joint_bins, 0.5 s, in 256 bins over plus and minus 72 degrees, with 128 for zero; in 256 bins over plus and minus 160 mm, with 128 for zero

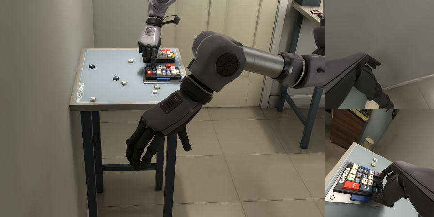R joints -35 42 106 74 -44 -66, 235 -371 50, 1 1 -100, 57 82 1, 15, tips 15 25 124, 22 66 125, 5 44 66, -12 42 59, -27 39 53. L joints 1 25 109 21 -71 8, 487 387 215, 0 0 -100, -100 0 0, 96, tips 15 12 123, 26 -105 124, 5 -106 125, -16 -106 122, -40 -102 103. Torso joints 627. Base. Camera 724 992 700, -32 -80 -51, -94 35 4

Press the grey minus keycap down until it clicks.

135 127 121 147 121 118 49 128 127 128 129 130 129 128 128 132 128 128 131 128 128 131 128 128 128 128 128 128 255 128 128 128 128 128 128 128 128 128 128 128 128 128 128 128 128 128 128 128
